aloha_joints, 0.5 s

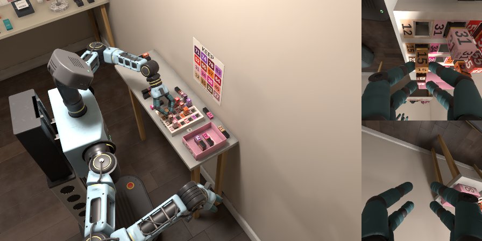R joints 88 114 -76 122 107 -74 -110, 374 -432 186, 41 22 -88, -48 88 0, 27, tips 19 -22 131, 19 21 131, -19 21 131, -19 -21 131. L joints 65 62 -71 120 96 -60 -121, 426 96 88, 8 -59 -80, 99 14 0, 17, tips 19 17 131, 19 -17 131, -19 -15 131, -19 15 131. Torso joints 585. Base. Camera 123 -836 1228, 23 58 -78, 91 -42 -4
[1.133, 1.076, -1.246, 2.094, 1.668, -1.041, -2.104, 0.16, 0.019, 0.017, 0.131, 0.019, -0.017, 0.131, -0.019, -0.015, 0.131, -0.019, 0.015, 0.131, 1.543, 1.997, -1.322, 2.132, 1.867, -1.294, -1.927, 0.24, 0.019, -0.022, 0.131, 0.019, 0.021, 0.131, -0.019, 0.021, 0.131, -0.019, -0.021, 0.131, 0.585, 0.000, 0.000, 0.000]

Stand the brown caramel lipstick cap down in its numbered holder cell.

[1.133, 1.077, -1.246, 2.096, 1.667, -1.041, -2.103, 0.16, 0.019, 0.017, 0.131, 0.019, -0.018, 0.131, -0.019, -0.015, 0.130, -0.019, 0.015, 0.130, 1.543, 1.998, -1.322, 2.132, 1.867, -1.294, -1.927, 0.24, 0.019, -0.022, 0.131, 0.019, 0.021, 0.131, -0.019, 0.021, 0.131, -0.019, -0.021, 0.131, 0.585, 0.000, 0.000, 0.000]
